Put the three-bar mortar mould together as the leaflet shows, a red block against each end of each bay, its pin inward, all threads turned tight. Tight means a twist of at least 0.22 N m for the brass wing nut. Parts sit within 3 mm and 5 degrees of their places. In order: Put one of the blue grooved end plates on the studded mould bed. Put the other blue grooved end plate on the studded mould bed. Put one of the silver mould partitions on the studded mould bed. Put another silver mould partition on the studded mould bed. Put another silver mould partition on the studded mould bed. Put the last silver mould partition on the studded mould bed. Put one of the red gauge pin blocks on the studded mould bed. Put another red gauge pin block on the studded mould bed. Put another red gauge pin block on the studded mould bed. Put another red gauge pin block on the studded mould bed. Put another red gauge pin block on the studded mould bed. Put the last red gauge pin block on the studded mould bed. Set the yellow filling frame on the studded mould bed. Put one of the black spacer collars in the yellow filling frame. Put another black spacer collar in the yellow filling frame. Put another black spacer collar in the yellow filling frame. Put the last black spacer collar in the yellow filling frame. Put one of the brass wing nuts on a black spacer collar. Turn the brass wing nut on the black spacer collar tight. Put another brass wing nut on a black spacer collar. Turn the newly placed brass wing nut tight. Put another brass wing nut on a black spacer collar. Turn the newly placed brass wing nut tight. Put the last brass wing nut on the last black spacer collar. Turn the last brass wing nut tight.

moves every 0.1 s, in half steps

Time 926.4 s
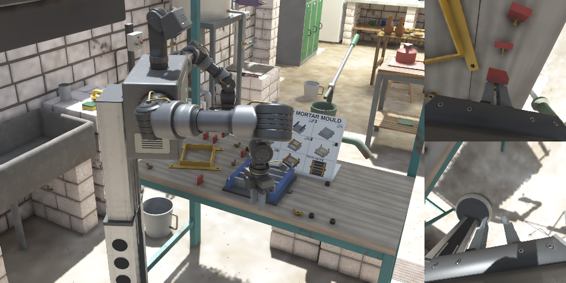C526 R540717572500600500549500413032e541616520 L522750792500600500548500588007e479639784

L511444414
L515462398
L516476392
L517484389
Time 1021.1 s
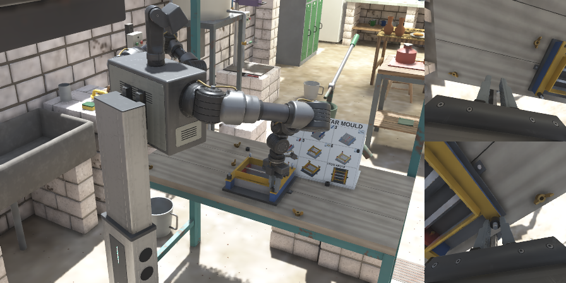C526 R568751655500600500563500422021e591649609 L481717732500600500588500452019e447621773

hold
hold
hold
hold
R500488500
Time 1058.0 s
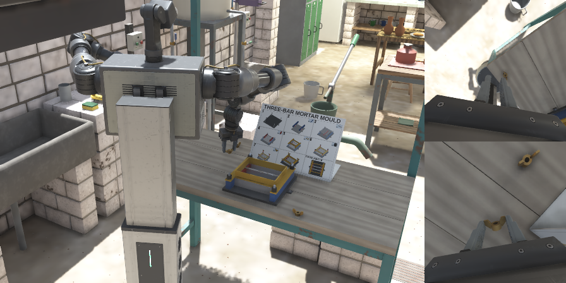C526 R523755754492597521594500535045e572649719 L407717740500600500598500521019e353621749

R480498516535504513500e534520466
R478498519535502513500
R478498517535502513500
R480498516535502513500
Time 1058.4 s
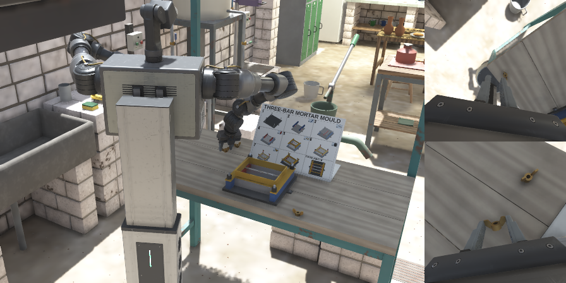C526 R518755757485588545595500532045e578654712 L407717740500600500598500521019e353621749

R480498516537502513500
R481498516537502513500
R483498515537504513500
R483498515536502511500
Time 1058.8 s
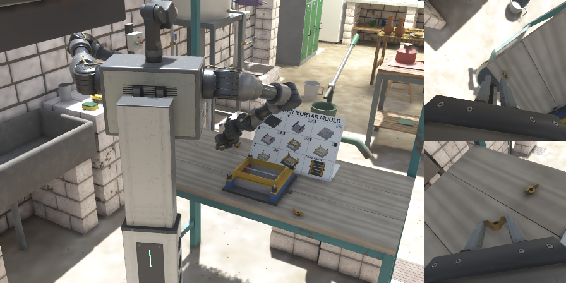C526 R515754760479575563595501530045e582664703 L407717740500600500598500521019e353621749

R485500514536502511500e491558474
R487502512538502510500
R489506511538502510500
R491514511538502510500
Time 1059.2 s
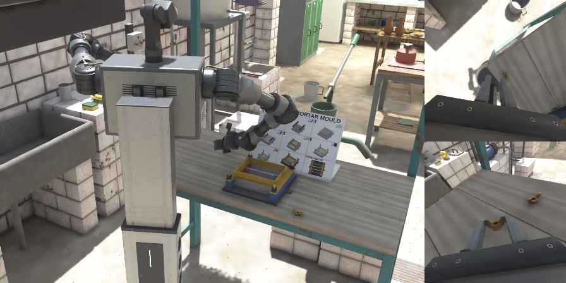C526 R512755764476552582596500528045e579677698 L407717740500600500598500521019e353621749

R493518510536502511500
R493524504524502506500
R494528500
R496528499
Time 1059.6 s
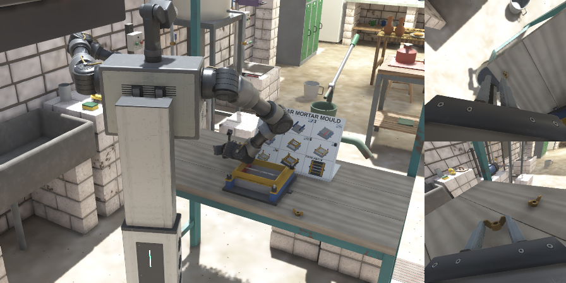C526 R512757764476539589596499526045e574687694 L406717739500600501598500521019e354621749

R501498504
R501500504501500502500
L501498504
hold
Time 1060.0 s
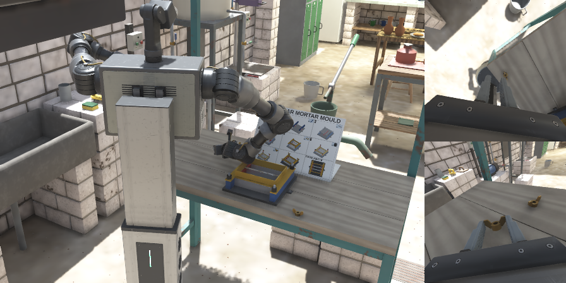C526 R512757765476539589596500527045e574687694 L407716740500600500598500521019e354621749

R501500504
R497496505500500500500
R490488509498500499500
R472482518496498499500
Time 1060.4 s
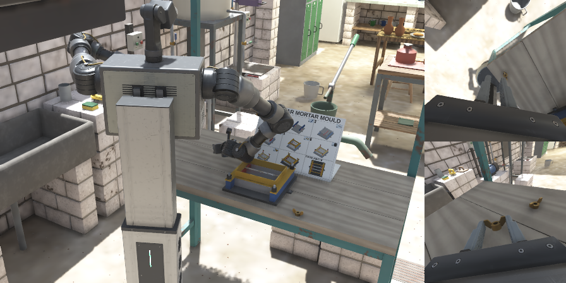C526 R511756765476539589596500527045e574687695 L407716740500600500598500521019e353621749

R452486530496498499500
R436496539 L499500498
R430508540498500499500
R439518536e445518534
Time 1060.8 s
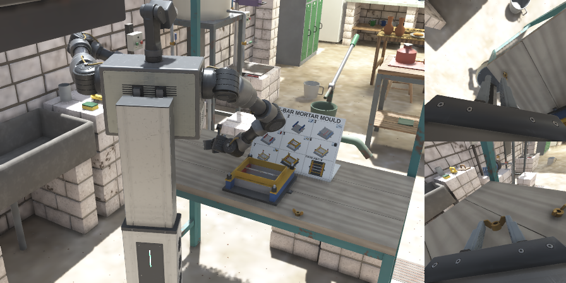C526 R498755774475542587596500527045e566688701 L407716740500600500598500521019e354621749

R458526526e453518524
R475530515e463518510
R491526505
R498520499
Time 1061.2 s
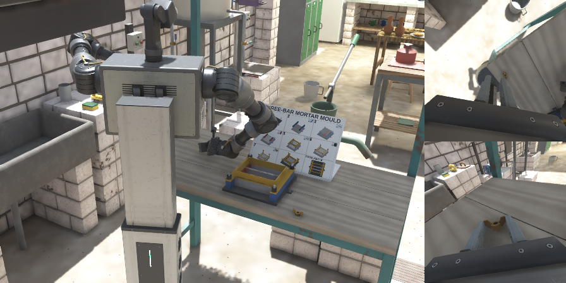C526 R493761777475542587596500527045e559691704 L407716740500600500598500521019e354621749

R499514498 L499500498
R498508501
hold
hold
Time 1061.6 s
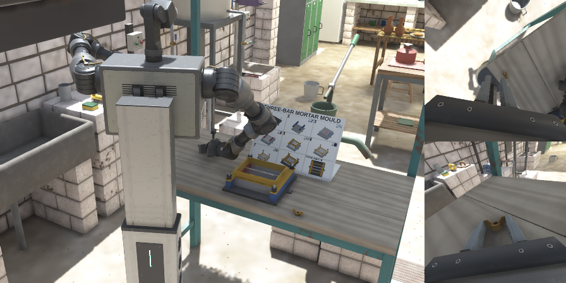C526 R493762777475542587596500527045e558693704 L407717740500600500598500521019e354621749

hold
R501500498
hold
R500500500500500500513
hold
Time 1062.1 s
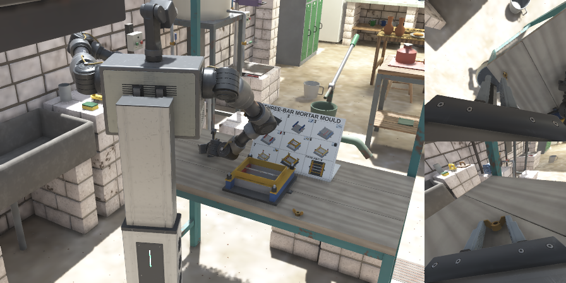C526 R493762777475542587596500527049e558693704 L407716740500600500598500521019e354621749

hold
hold
R499488498
R499466498
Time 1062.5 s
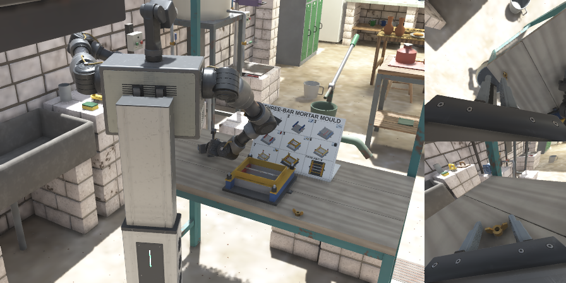C526 R493762777475542587596500527058e558692704 L407717740500600500598500521019e354621749

R502448499498504501500
R502444501491512498500
R505456503482524497500
R507478504470540496500
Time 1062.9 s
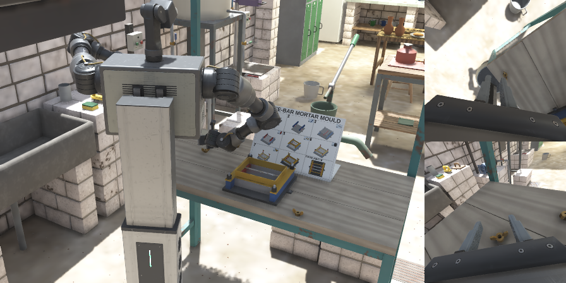C526 R494751777484548586598500519058e562687706 L407716740500600500598500521019e354621749

R507498502464550498500
R504500501465548499500
R506502498468544503500
R510502497470542504500
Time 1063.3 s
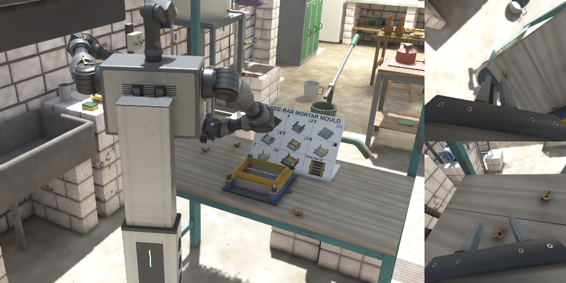C526 R495751777511568573599501485058e556694703 L407717740500600500598500521019e354621749

R509502495471542506500
R507500496472542510500
R503500497469548515500
R501502498466554518500
